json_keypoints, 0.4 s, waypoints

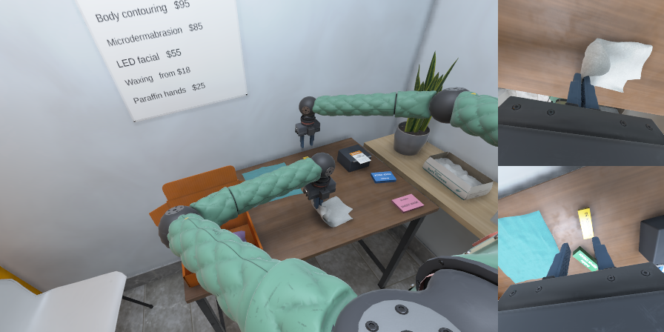R 943 -223 140, 0 0 -100, -14 -99 0, 39. L 610 -61 101, 0 0 -100, -9 -100 0, 3. Base. Camera 100 354 856, 74 -22 -64, -38 -92 -12
{"right": {"points": [943.8, -223.0, 260.3, 947.5, -193.3, 140.4, 939.4, -251.8, 140.2]}, "left": {"points": [610.1, -60.5, 221.2, 608.8, -72.1, 101.3, 610.8, -49.1, 101.2]}, "base": [0.0, 0.0, 0.000]}

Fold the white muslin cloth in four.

{"right": {"points": [944.0, -223.3, 260.1, 947.6, -193.6, 140.2, 939.5, -252.1, 140.0]}, "left": {"points": [612.6, -27.2, 188.2, 611.4, -37.1, 68.2, 613.1, -17.2, 68.2]}}
